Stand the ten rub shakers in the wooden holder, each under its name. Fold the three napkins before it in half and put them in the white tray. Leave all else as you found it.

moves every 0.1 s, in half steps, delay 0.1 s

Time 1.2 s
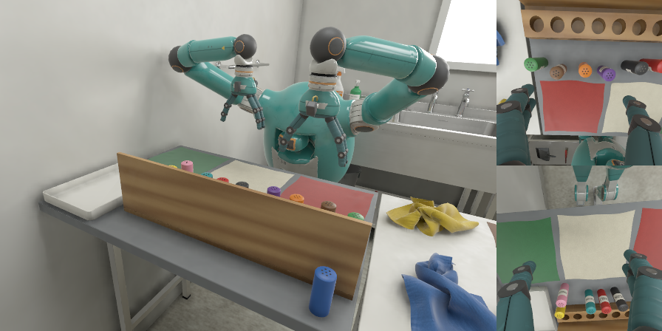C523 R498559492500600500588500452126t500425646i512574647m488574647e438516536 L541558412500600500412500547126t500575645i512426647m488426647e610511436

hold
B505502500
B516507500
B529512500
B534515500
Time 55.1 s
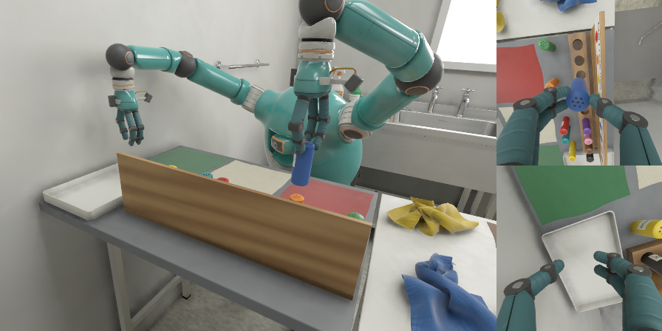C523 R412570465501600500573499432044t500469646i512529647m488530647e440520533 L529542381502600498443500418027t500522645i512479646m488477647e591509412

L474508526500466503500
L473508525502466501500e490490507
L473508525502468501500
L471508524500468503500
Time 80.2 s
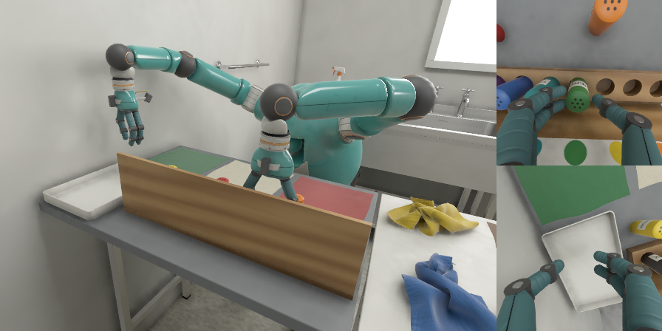C523 R412570465501600500573499432044t500469646i512529647m488530647e440520533 L515584386499600499588500453038t500528645i512473646m488472647e588522406

L500468503t500501500
L498468503t500502500i500498500m500498500
L489472512500504500500
L475476524500510500500t500503500i500497500m500498500
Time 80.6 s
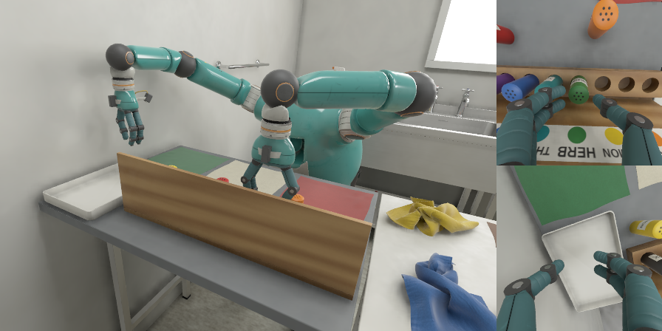C523 R412570465501600500573499432044t500469646i512529647m488530647e440520533 L514577387499600499588501452041t500529645i512472646m488471647e587520407

L455480542500516500500t500502500i500498500e465482512
L438484556497522500500t500503500i500497500m500498500
L427486568497528500500t500502500
L421488574499530502500t500502500i500498500m500497500
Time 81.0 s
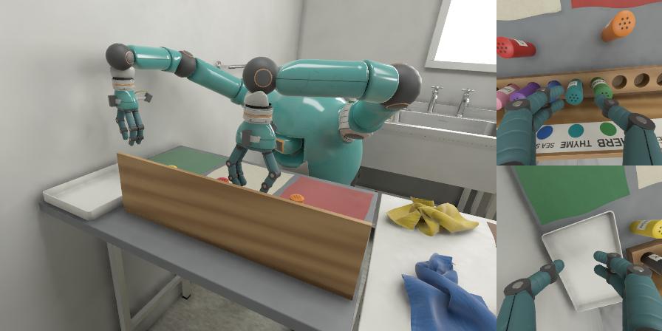C523 R412570465501600500573499432044t500469646i512529647m488530647e440520533 L503573397499600498581500441046t500532645i512469646m488469647e580517409

L423490570499528502500i500498500
L429494565499526502500t500502500i500498500
L433498560499524502500t500502500m500498500
L436502555499524502500t500503500i500498500m500498500
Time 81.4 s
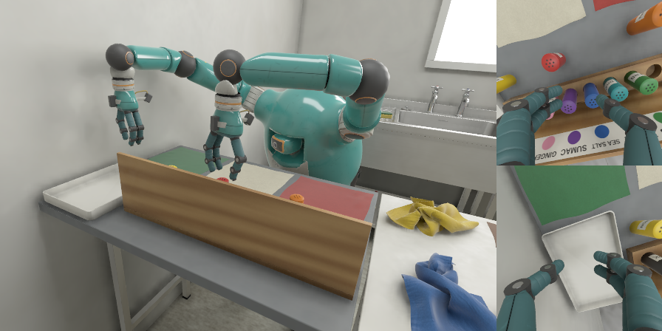C523 R412570465501600500573499432044t500469646i512529647m488530647e440520533 L487571412497600498566500425050t500534645i512467646m488467647e565515414

L436504555499524502500i500498500
L435506557499524502500t500503500i500497500m500497500e437502536
L434508558500524500500t500502500e435504542
L432508557500524500500t500502500i500497500m500497500
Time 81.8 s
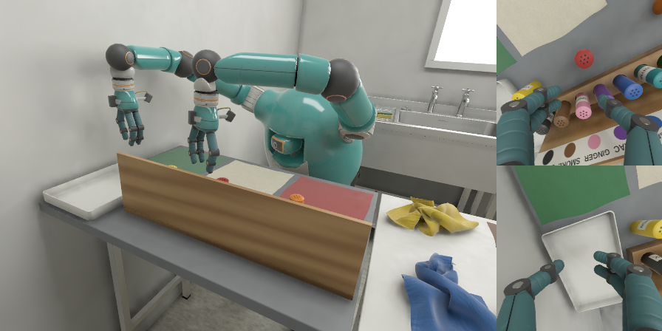C523 R412570465501600500573499432044t500469646i512529647m488530647e440520533 L473572424497600498552500414055t500537645i512465646m488465647e551516420

L433510556499524502500
L437512554499524502500t500502500i500498500m500498500
L442510550500522503500
L449510544502518501500t500502500i500498500
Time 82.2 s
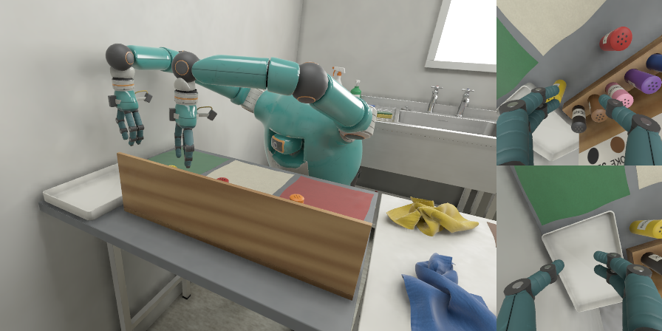C523 R412570465501600500573499432044t500469646i512529647m488530647e440520533 L459574437496600499535500406059t500538645i512463646m488463647e537519431

L456510537500516500500m500499500
L464508531499514502500
L475504521499508502500
L484502513500504500500
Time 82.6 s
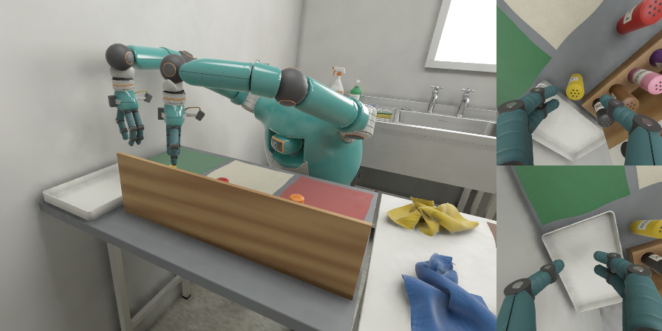C523 R412570465501600500573499432044t500469646i512529647m488530647e440520533 L450576444496600499524500403061t500540645i512461646m488462647e528524440

L493502507500504500500
hold
hold
hold
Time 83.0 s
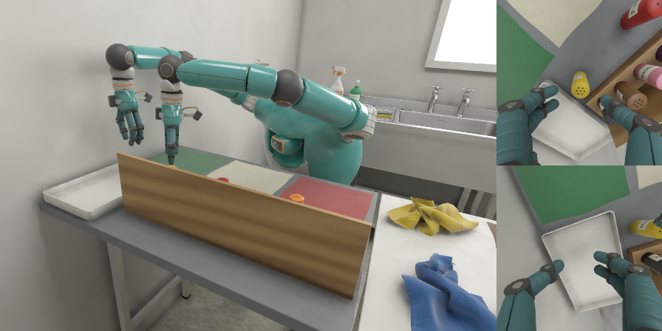C523 R412570465501600500573499432044t500469646i512529647m488530647e440520533 L448577446496600499522500403061t500540645i512461646m488462647e525525443

hold
L500506497t500499500i500501500m500501500
L498516496t500496500i500503500m500503500
L499524494500498500500t500497500
L500528497t500496500i500503500m500503500
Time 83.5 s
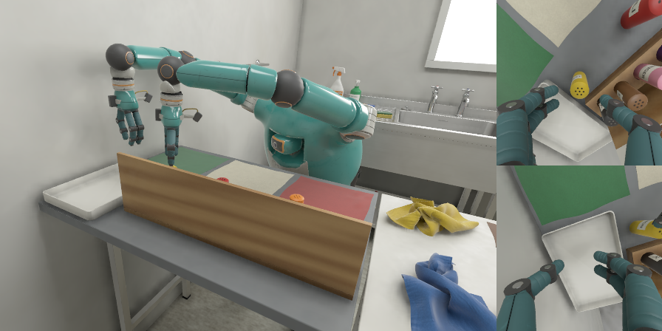C523 R412570465501600500573499432044t500469646i512529647m488530647e440520533 L448578445495600499522500403060t500539645i512462646m488462647e525526443

L500528497499500502500t500499500
L501528498t500496499i500503500m500503499
L500524500t500499500m500502500
L499518502t500496500i500503500m500504500
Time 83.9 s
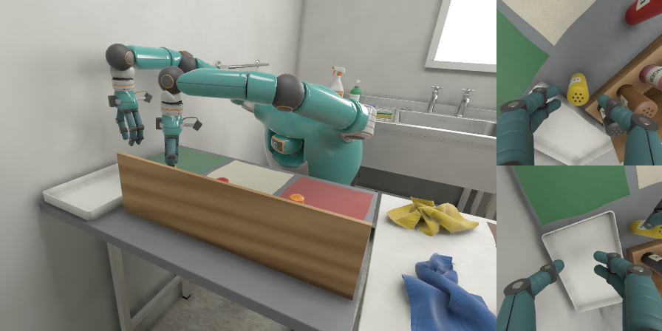C523 R412570465501600500573499432044t500469646i512529647m488530647e440520533 L448584445495600499523500403053t500536645i512465646m488465647e526528440

L499510502t500500501i500501500m500501500
hold
Lm500499500
Lt500491500i500508500m500509500
Lt500488500i500512500m500512500
